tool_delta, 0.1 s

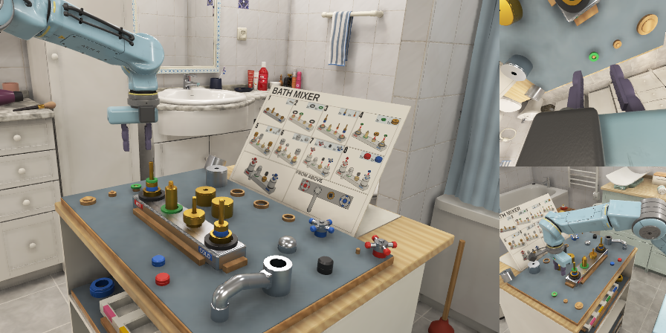R -231 234 873, 0 100 0, -91 0 -41, 37. Base. Camera 1179, 1 30 95, 100 -4 0

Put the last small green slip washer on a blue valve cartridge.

R472504523500500477500 B500500500
